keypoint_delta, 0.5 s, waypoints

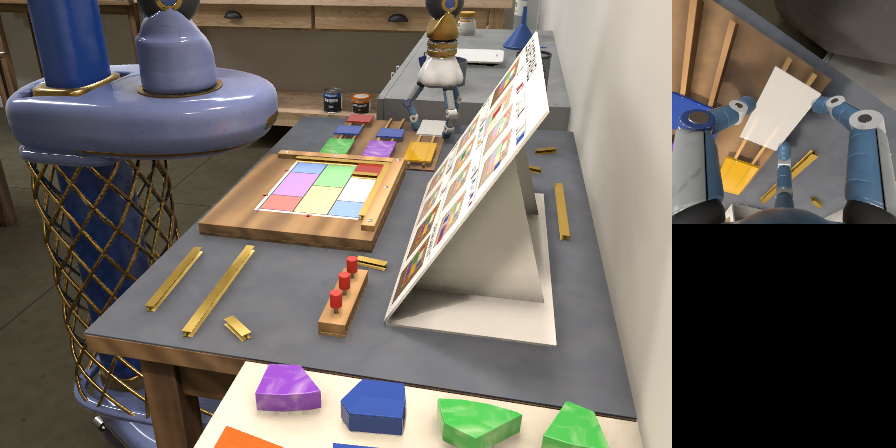R 206 420 1296, -1 100 0, 97 1 -25, 70, tips 0 -44 147, 37 22 146, -37 22 146. Base. Camera 435, -1 45 89, 100 2 0

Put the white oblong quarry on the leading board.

R500500500520500495480500505t500511498i491493498m509493498
